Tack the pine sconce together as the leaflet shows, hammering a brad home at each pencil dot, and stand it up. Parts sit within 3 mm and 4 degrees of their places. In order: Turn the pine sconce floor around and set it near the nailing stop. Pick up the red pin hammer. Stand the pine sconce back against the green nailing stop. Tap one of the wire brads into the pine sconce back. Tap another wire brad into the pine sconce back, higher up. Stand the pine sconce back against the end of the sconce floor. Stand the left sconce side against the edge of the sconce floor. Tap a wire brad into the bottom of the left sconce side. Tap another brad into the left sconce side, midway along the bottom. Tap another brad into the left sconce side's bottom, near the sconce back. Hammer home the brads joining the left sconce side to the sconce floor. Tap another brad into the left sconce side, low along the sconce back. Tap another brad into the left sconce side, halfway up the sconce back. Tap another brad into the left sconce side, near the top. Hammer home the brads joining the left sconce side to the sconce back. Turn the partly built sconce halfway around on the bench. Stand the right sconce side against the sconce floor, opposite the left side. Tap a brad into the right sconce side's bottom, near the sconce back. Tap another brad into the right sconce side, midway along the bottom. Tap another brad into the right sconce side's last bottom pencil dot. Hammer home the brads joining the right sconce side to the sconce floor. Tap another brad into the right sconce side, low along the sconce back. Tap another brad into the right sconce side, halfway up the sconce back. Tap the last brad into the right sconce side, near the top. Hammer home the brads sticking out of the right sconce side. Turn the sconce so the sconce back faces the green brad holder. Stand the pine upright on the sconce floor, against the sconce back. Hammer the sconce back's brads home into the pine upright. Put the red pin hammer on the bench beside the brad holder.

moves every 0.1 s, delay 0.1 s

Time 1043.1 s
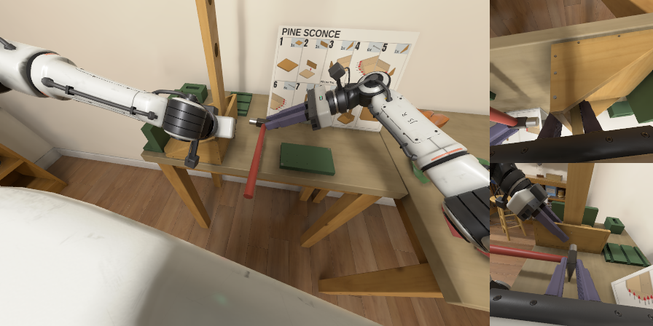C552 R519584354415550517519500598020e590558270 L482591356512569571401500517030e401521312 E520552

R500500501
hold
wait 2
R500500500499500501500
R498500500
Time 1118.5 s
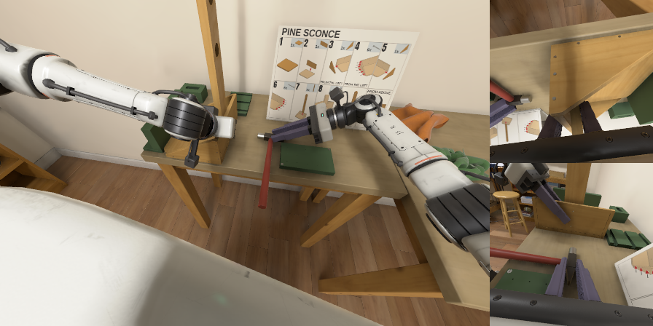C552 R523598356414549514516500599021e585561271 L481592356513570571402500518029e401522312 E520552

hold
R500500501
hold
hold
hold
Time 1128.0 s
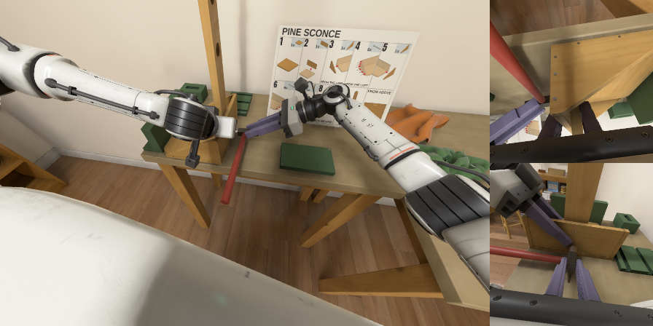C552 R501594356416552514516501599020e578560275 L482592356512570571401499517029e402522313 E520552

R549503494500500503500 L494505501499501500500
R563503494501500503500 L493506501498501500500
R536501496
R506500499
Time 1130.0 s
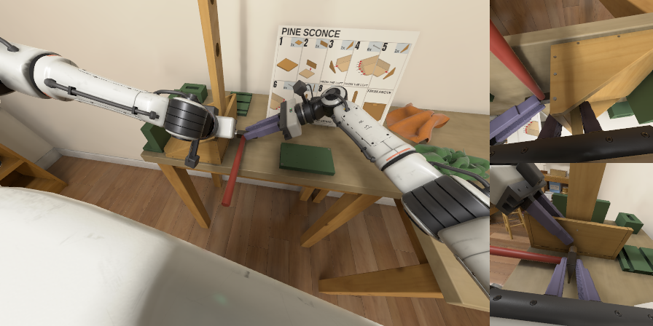C552 R500595356416552513516501599021e577560275 L482592356512570570402499517029e402522312 E520552

hold
R514498498500500502500 L496502501
R550497496501501503500 L495505501499501500500
R565498495500501503500 L494506501
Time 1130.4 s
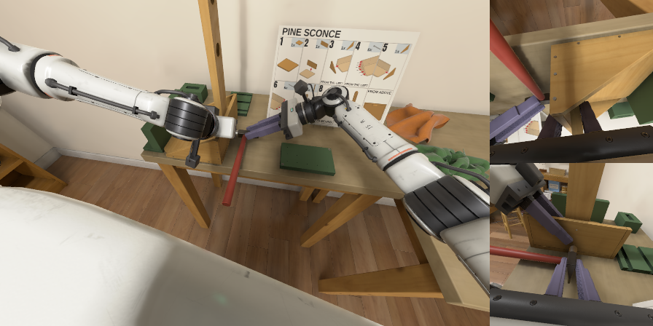C552 R503595355416552513516501599020e579561274 L482592356512570570402500517029e402522313 E520552

R537498496500500503500
R506499499 L494506501
hold
hold
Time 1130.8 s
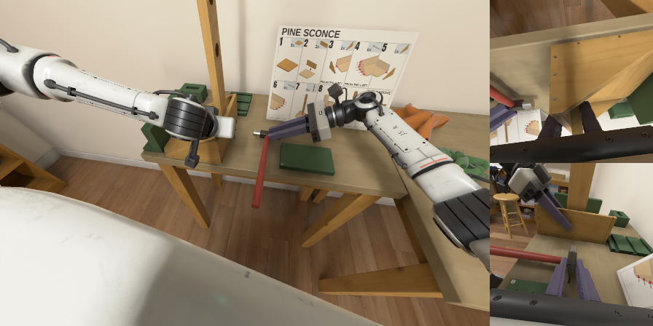C552 R519594354414549515517500599020e588562270 L482592356512570570402500518029e401522312 E520552

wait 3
R498499501 L493506501
hold
R499500500
R499500500 L493506501498500500500
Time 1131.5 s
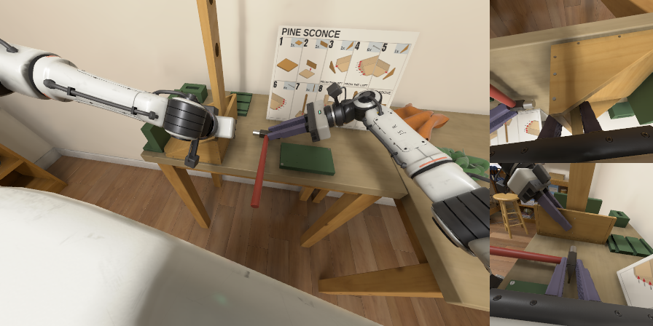C552 R519594354414549515517500599020e587562270 L481592356512570570402500518029e401522312 E520552

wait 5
R500500500
hold
R482498502
R427494507
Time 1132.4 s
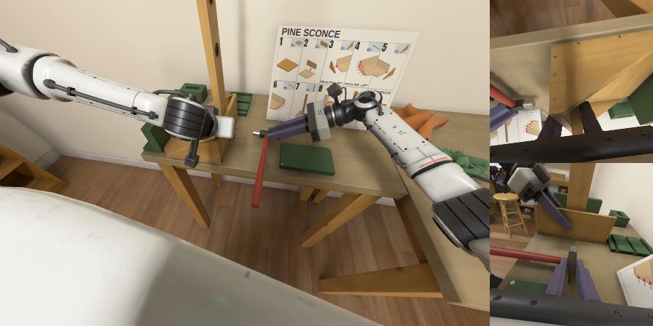C552 R519594354414549515517500599020e587562270 L481592356512570570402500518029e401522312 E520552

R405493509
R472498502499499499500
R530501496500499503500
R554507495
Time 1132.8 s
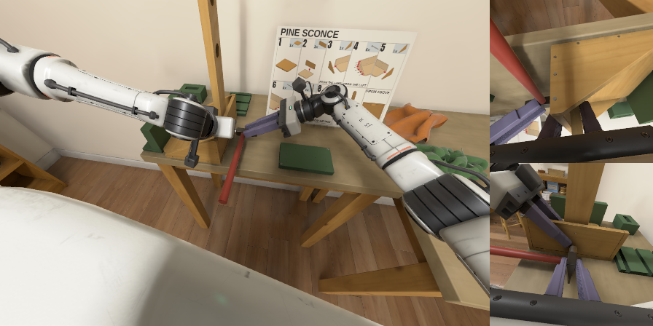C552 R499592356415551514516500599021e577560275 L481592356512570570401499517029e400522312 E520552

R553503496
R527500498
R507499500 L493506501
hold
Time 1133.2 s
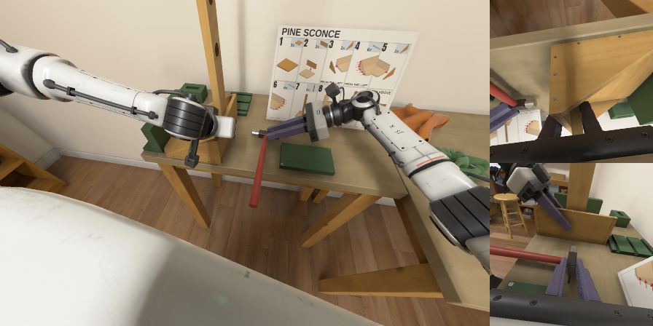C552 R519594354414549514516500599020e586561270 L482592356512570570402500517029e401522312 E520552

R500499500
hold
hold
hold
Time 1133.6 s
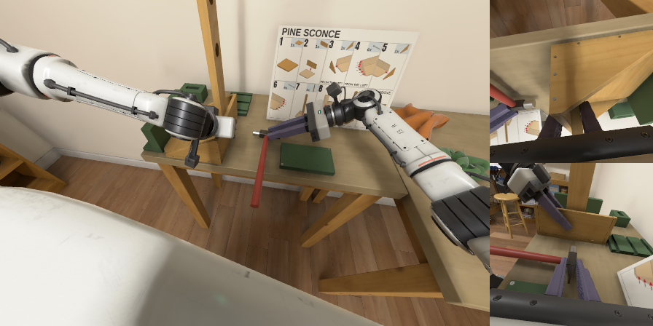C552 R519594354414549514516500599020e587561270 L482592356512570570402500517029e401522312 E520552

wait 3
R439496506
R394492509
R449496503 L493506501
R499500501499500500500 L499501501500500500500
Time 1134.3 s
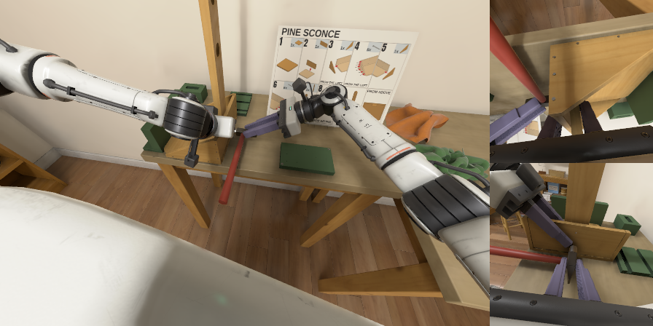C552 R499593356416552514516501599021e576560275 L481592356511570570401498517030e401522313 E520552

R498505500
hold
hold
hold
R497500499 L497501501
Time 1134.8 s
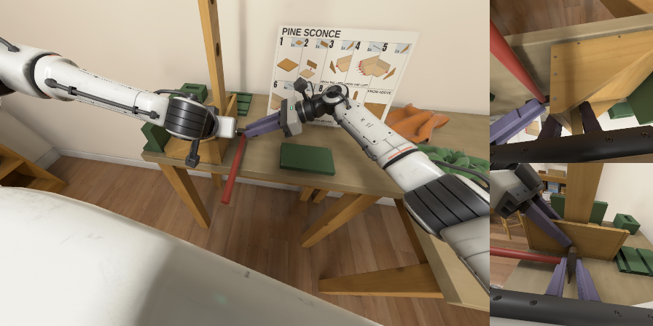C552 R500593356415552514516501599020e577560275 L482592356512570570401499517029e402522313 E520552

R517501497500500501500 L496502501
R554503493500500502500 L494505501499501500500
R562503493500500503500 L493506501499501500500
R532501496
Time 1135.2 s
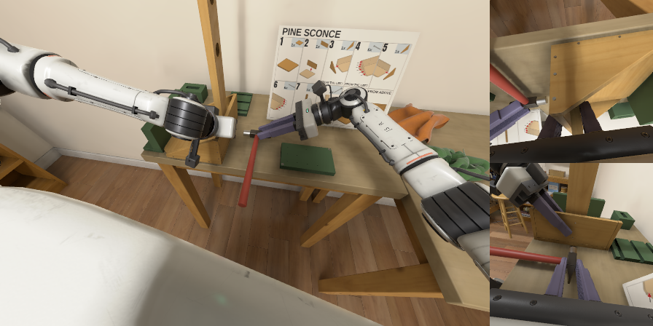C552 R515594355415550514517500599020e583561272 L482592356512570570402500517029e401522313 E520552

L493506501
hold
hold
hold
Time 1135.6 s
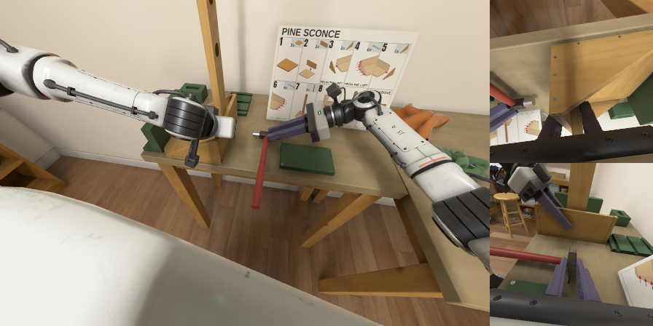C552 R519595354414549514516500599020e587562270 L481592356512570570402500517029e401522312 E520552

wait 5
R439496506
R394493510
R450497503
R527498499502500503500
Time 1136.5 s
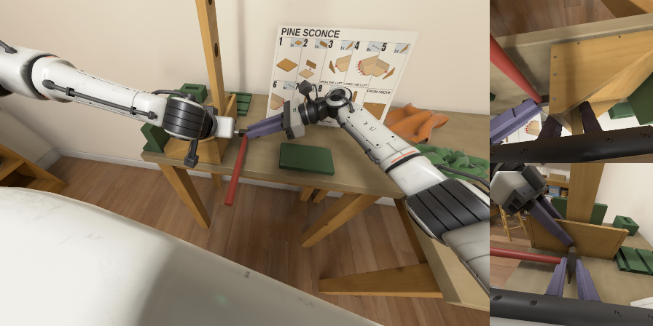C552 R499595356416552513516501599021e577561275 L481592356512570570401499517030e401522312 E520552

R497509501498500498500 L498500501500500500500
hold
hold
R497498499 L497501502500500500500
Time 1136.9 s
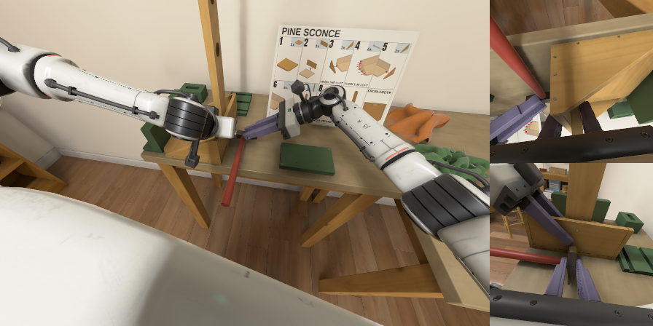C552 R500595356417554513516501599021e577560275 L482592356512570570401499517029e402522312 E520552

hold
R511497498500500502500 L496502501
R547495495500500504500 L495504501499500500500
R566496494500500505500 L494506501
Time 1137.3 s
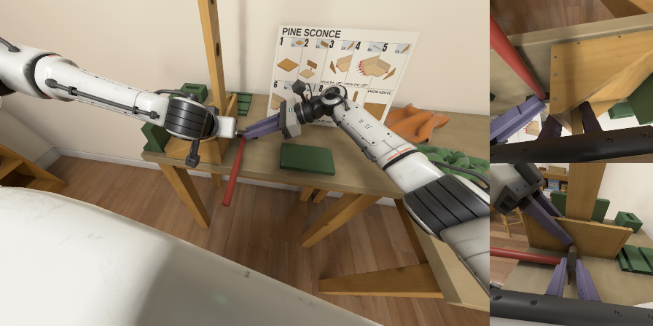C552 R501595355416553514516500599020e579560274 L482592356512570570402500517029e402522312 E520552

R541497496500500504500
L494506501499501500500
R498500500
L493506501
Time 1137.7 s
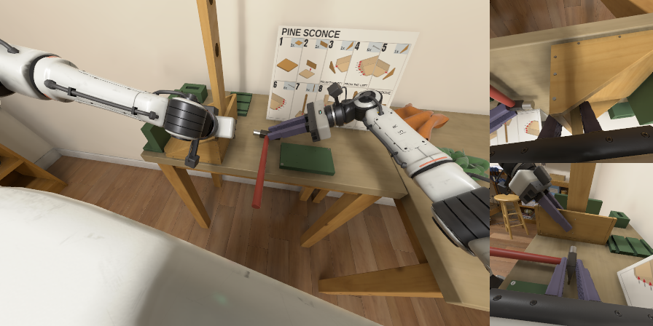C552 R519594354414549514516500599020e587562270 L482592356512570570402500517029e401523312 E520552

R499500500
hold
hold
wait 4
R439494506
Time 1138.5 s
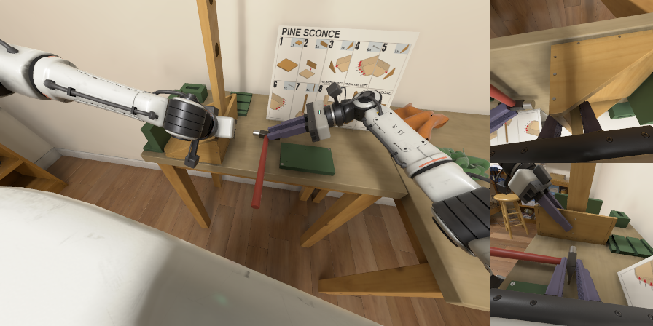C552 R519594354414549514516500599020e587562270 L481592356512570570402500518029e401523312 E520552

R394490510
R450495504
R527498497500500503500
R552505495
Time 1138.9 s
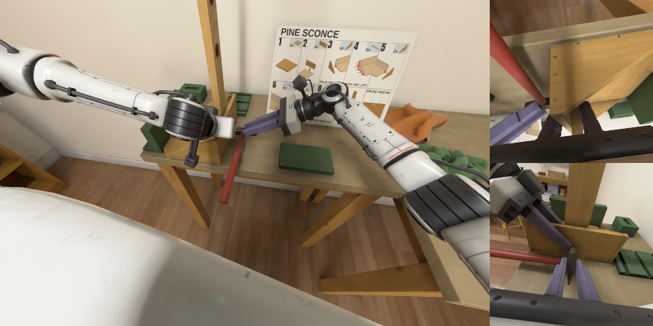C552 R500592356414550514516500599021e577560275 L481592356512570570402500517030e401523312 E520552

R556502496
R531500497
R509499499 L493506501
hold
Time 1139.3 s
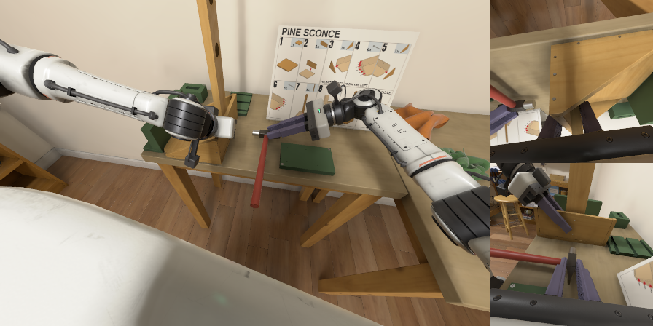C552 R518593354414548514516501599020e587561270 L481592356512570570402500518029e401523312 E520552

R500500501
hold
hold
hold
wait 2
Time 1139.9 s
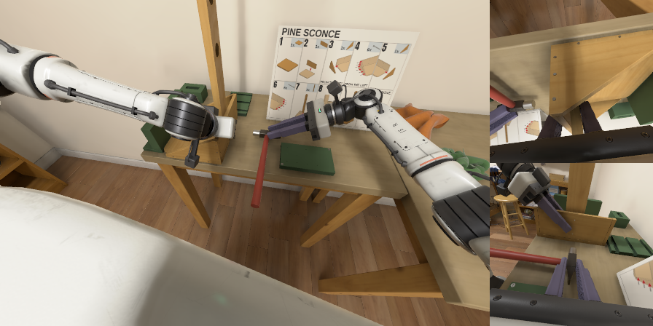C552 R519593354414549514517501599020e587561270 L481592356512570570402500518029e401523312 E520552

R498500500 L493506501
hold
hold
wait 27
R476500502499500502500
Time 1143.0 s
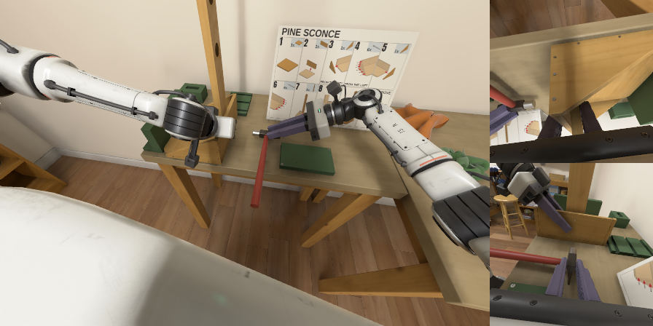C552 R518593354414549514517501599020e587561270 L481592356512570570402500518029e401523312 E520552

R454500504500500503500
R453500504500500503500
R467500503
R477500502499500502500
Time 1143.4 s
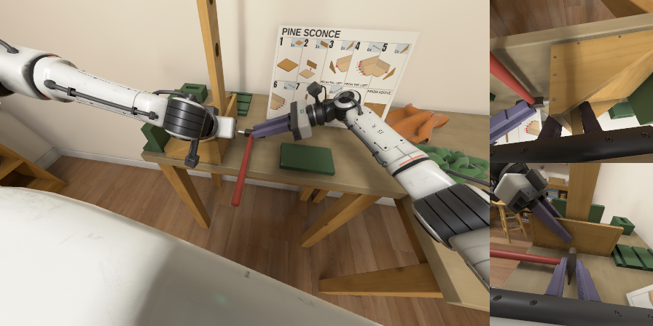C552 R504593355412546515517500599020e581563272 L482592356512570570402500518029e401523312 E520552

R483499501499500502500
R484499501500500503500
R479498501
R474497501500500504500
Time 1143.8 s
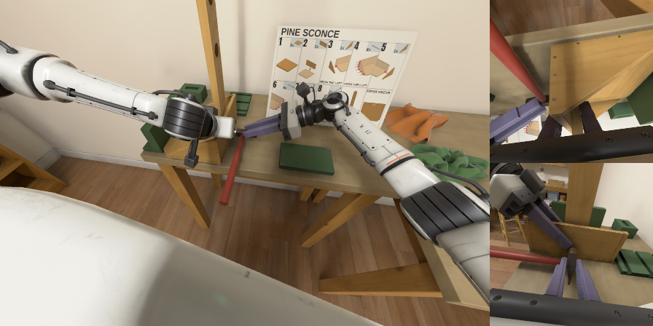C552 R499593356412544515517501599020e577563274 L481592356512570570402499517029e400523312 E520552

R469497501500500505500
R469496501
hold
R469496501501499504500
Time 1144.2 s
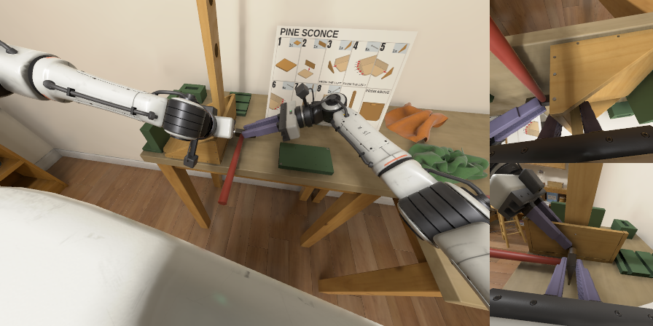C552 R498593356411544515517502598020e576564274 L480592356511570571401498517029e400523313 E520552

hold
hold
hold
hold
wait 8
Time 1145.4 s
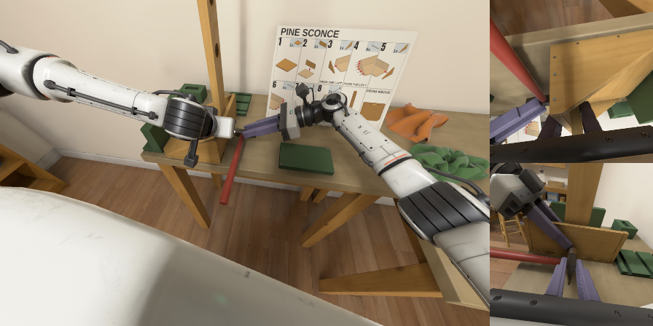C552 R498593356411544515517501599020e576563274 L480592356511570571402498517029e400523313 E520552

hold
hold
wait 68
R481497500500499502500
R494497499500499500500
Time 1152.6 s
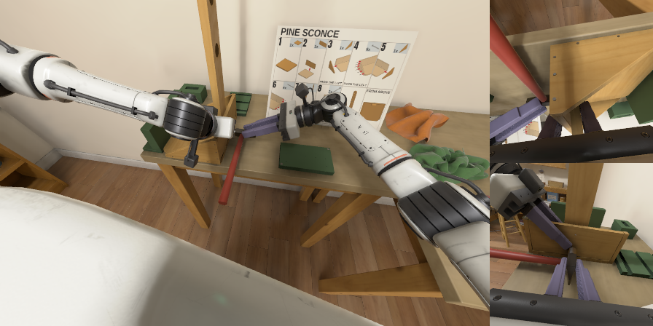C552 R498593356411544515517501599020e576563274 L480592356511570571402498517029e400523313 E520552

R510495497499500499500
R528492495499500499500 L493506501
R543491495499500497500 L493506501
R542490494
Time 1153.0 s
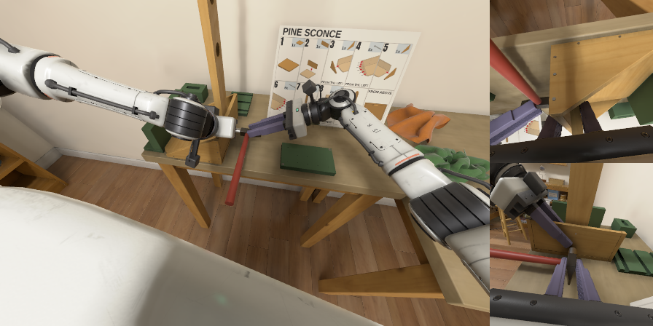C552 R505591355413546515517501599020e582562272 L482592356513570570402500518029e401523313 E520552

R524493496499500499500
R507498499
hold
R498500501
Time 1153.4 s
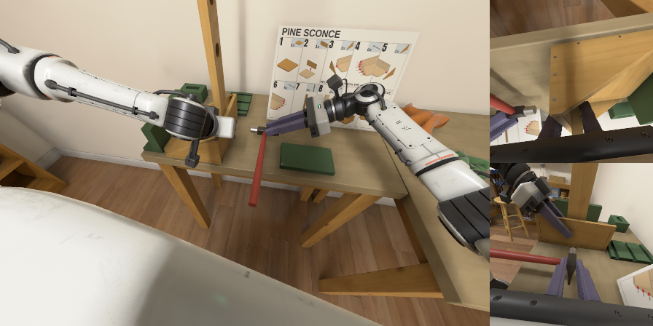C552 R517589353414548515517500599020e588560270 L482592356512570570402500518029e401523312 E520552

hold
L494506501
hold
hold
L493506501
R498500501
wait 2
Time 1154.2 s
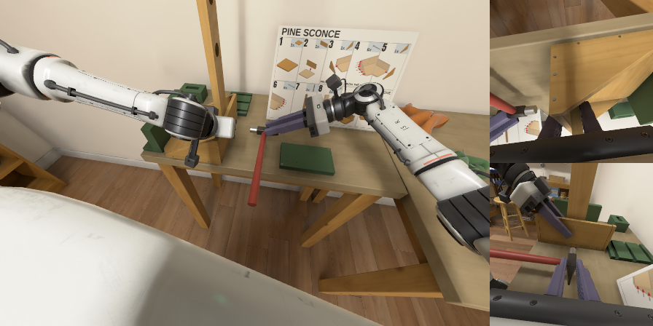C552 R516589354414548515517500599020e588560270 L481592356512570570402500518029e401523312 E520552

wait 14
L495504501499500500500
L496501501500500500523
hold
R500499499 L497501502
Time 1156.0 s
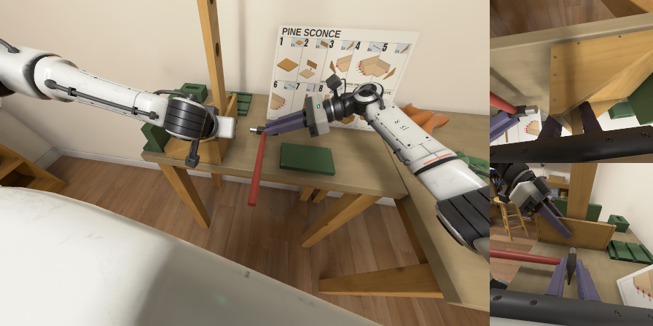C552 R516589353414548515517500599020e588560270 L482592356512570570402500518029e401523312 E520552

hold
hold
hold
hold
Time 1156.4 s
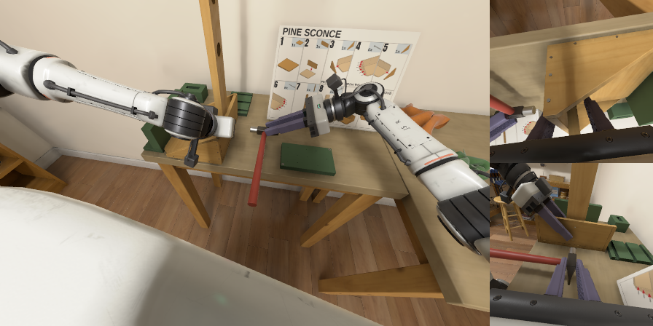C552 R516589353414549515517500599020e589560270 L481592356512570570402500517052e401523312 E520552

L501500499
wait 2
L500500500
R503499499 L499498498
R519495495 L497486487
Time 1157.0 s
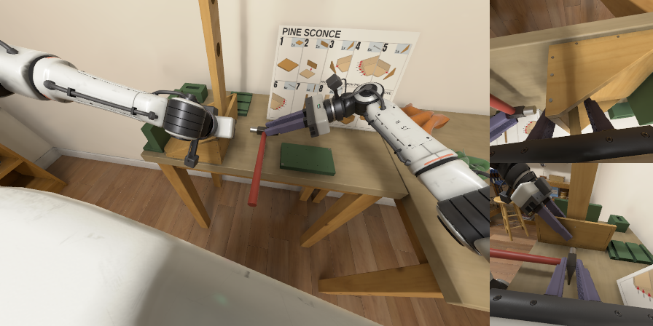C552 R516589353414549515517500599020e589560270 L481592356512570570402500518052e401523312 E520552

R537490490 L496474475
R546479484 L495470469499499500500
R546470482 L494470469497497500500
R545466481 L494471471490491499500
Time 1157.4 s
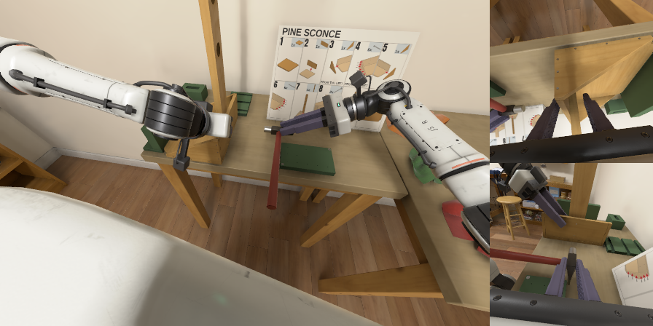C552 R530584349414548515517500599020e597559265 L480583347512570570402500517052e398519310 E520552

R544465480 L493472471482485497500e507473495
R545465480 L494473470476481496500
R542468482 L495473469473478496500
R525480489 L496472469472477496500
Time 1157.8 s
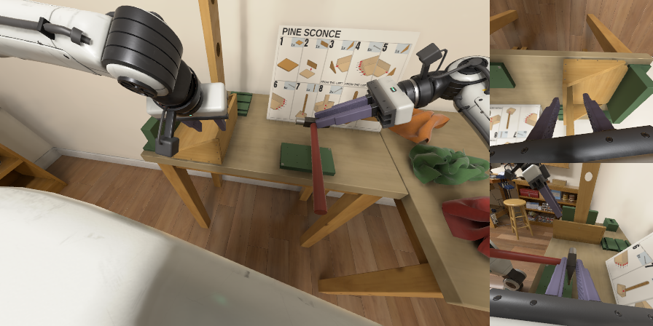C552 R550569341414549515517500599020e608553258 L477570334503585553400506497052e400509307 E520552

R508494497 L498471469472477495500
L498474471476477495500
R499500500 L499479475481475496500
R500499499 L501485479486469496500e502491497
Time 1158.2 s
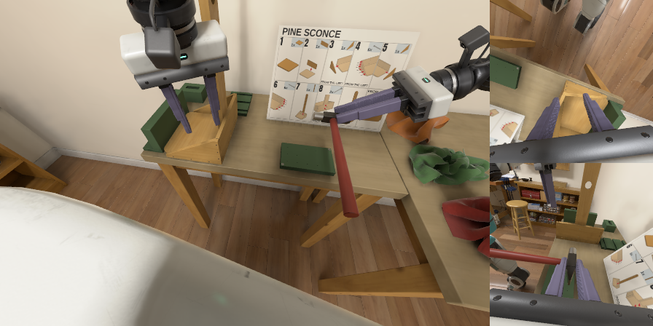C552 R557564338414549515517500599020e611550255 L475558321498599516408505460052e402504306 E520552

L502490482491463497500e500490495
L501494484495457498500e499491494
R500500500 L501497486498453499500e498491493
L501499487499453499500e498490492
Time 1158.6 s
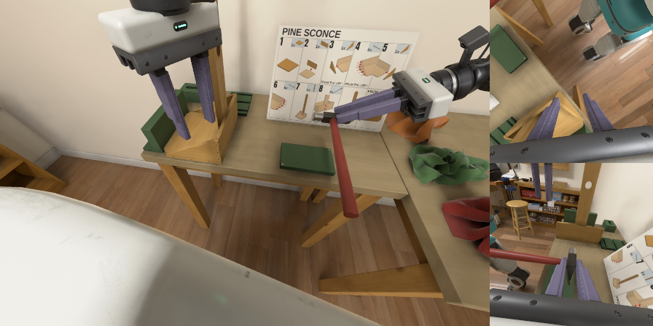C552 R557564338414549515517500599020e611550255 L476553312499600501444500417052e403500305 E520552

L501500489500458500500e499490493
L501500493500475500500e500494496
L501500498500492500500
hold
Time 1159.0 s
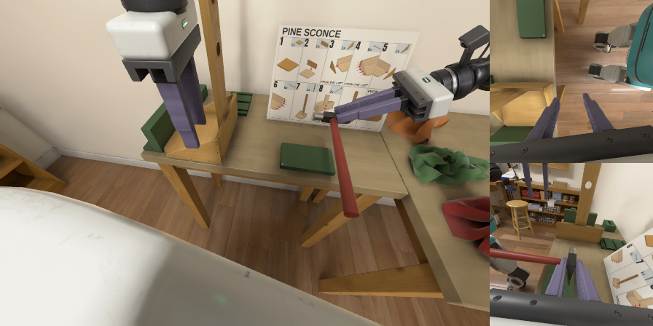C552 R557564338414549515517500599020e611550255 L476553308500600500498500400052e402496302 E520552

L500500500499500500500
hold
L500500500500500500500
hold
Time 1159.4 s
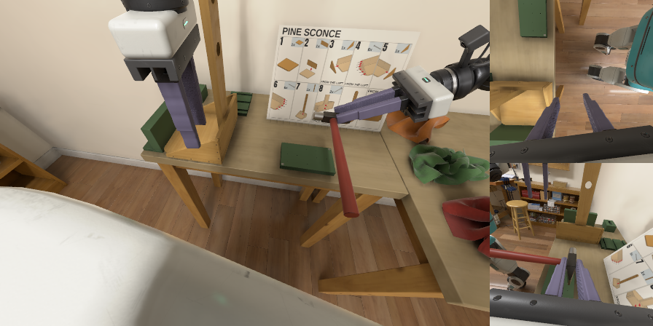C552 R557564338414549515517500599020e611550255 L476553308500600500499500400052e402496302 E520552

hold
R501499499
hold
R501499499
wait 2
E493499
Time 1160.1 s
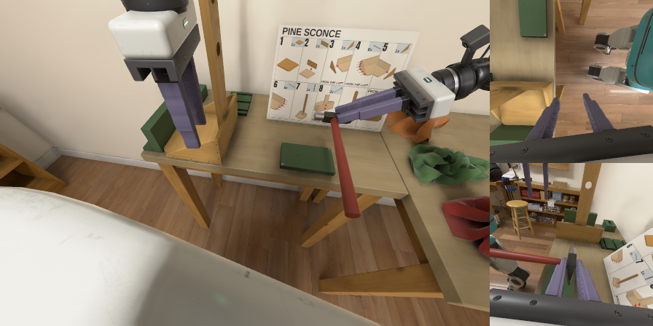C552 R557564338414549515517500599020e611550255 L476553308500600500499500400052e402496302 E520552

E472497
E441494
E409490
E382487
